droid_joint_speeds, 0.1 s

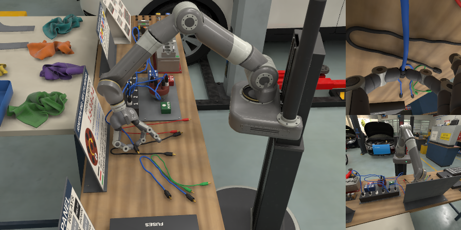R joints -12 48 8 90 -6 74 132, 529 239 37, -40 21 -89, -76 -62 20, 9, tips 0 -18 157, 30 99 175, 0 14 160, -30 95 176. Torso joints 811. Base. Camera 198 1501 1171, 11 -79 -60, -99 -17 3

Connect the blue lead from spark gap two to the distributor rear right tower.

[0.15, -0.17, 0.19, 0.09, -0.21, 0.02, 0.06, 1.00, 0.000, 0.000, 0.000, 0.000, 0.000, 0.000, 0.000, 0.000, 0.000, 0.000, 0.000, 0.000, -0.001, 0.000, 0.000, 0.00]
